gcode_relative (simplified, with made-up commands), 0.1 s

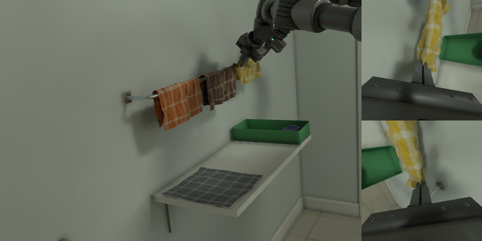R 736 -369 1179, 71 1 -71, 71 1 71, 2. L 734 -180 1178, 66 -38 -65, -71 0 -71, 2. Base. Camera 41 1253 1339, 57 -79 -23, -82 -56 -12

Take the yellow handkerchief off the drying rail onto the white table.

T1 G91 G1 X-0.2 Y-0.1 Z0.7 A0.0 B0.0 C0.0 S4.1
T2 G91 G1 X-0.6 Y0.6 Z0.7 A-0.1 B-0.1 C0.0 S0.0
